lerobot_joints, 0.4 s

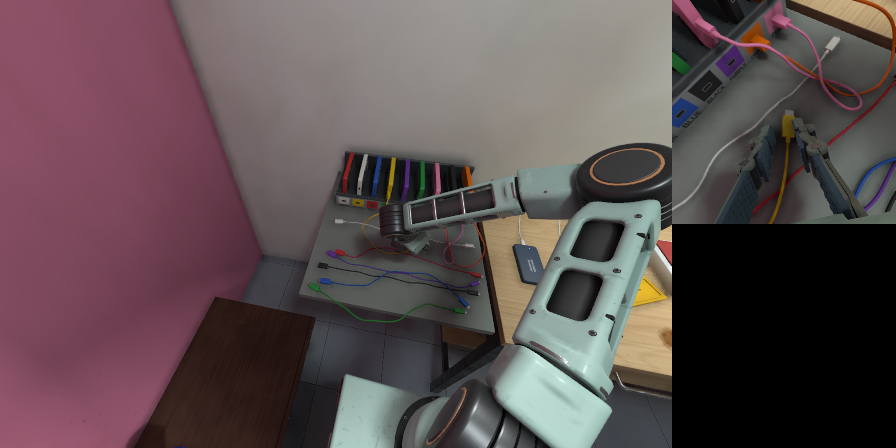R joints 30 67 58 122 62 -75 -46, 542 26 24, 49 -35 -80, -59 -81 0, 27. Torso joints 323. Base. Camera -5 154 696, 63 16 -76, 24 -97 0
{"j1.pos": 30.3, "j2.pos": 67.1, "j3.pos": 58.1, "j4.pos": 121.5, "j5.pos": 62.5, "j6.pos": -74.5, "j7.pos": -46.0, "grip.pos": 20, "t1.pos": 323.2, "forward.pos": 0.0, "left.pos": 0.0, "turn_left.pos": 0.0}

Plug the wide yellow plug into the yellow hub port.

{"j1.pos": 27.4, "j2.pos": 69.1, "j3.pos": 59.2, "j4.pos": 116.1, "j5.pos": 68.5, "j6.pos": -80.0, "j7.pos": -41.3, "grip.pos": 15, "t1.pos": 323.5, "forward.pos": 0.1, "left.pos": 0.0, "turn_left.pos": 0.0}
